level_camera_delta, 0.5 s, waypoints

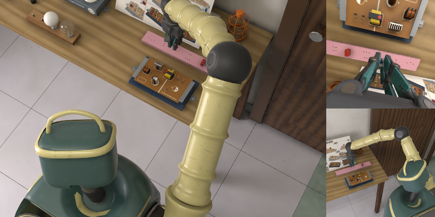R -24 1458 952, 1 100 -1, -81 1 59, 11. Camera 2360, -4 91 42, 100 5 0

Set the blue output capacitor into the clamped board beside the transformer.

R499500433499383501489
